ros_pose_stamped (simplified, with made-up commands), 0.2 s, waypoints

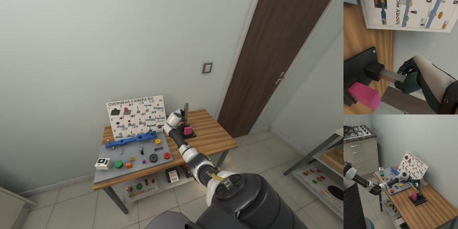R 531 -603 130, -19 -80 -57, 98 -20 -4, 20, tips 15 28 124, 21 63 125, 4 62 126, -12 60 121, -27 59 109. Base. Head -41 36. Camera 73 -63 710, 59 -53 -61, -66 -75 2
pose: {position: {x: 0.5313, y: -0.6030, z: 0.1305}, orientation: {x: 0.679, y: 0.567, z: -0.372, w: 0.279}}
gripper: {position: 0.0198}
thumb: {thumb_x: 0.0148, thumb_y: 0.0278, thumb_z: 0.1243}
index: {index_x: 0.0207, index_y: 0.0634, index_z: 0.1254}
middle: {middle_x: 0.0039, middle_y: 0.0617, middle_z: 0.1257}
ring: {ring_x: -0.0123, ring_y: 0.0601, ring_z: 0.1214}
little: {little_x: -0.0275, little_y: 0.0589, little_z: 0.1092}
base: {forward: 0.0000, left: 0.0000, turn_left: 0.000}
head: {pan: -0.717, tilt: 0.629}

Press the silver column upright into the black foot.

pose: {position: {x: 0.5315, y: -0.6031, z: 0.1254}, orientation: {x: 0.679, y: 0.567, z: -0.372, w: 0.279}}
gripper: {position: 0.0050}
thumb: {thumb_x: 0.0139, thumb_y: 0.0538, thumb_z: 0.1152}
index: {index_x: 0.0203, index_y: 0.0492, index_z: 0.1207}
middle: {middle_x: 0.0042, middle_y: 0.0567, middle_z: 0.1241}
ring: {ring_x: -0.0119, ring_y: 0.0573, ring_z: 0.1205}
little: {little_x: -0.0267, little_y: 0.0570, little_z: 0.1087}
base: {forward: -0.0001, left: -0.0001, turn_left: 0.000}
head: {pan: -0.715, tilt: 0.629}
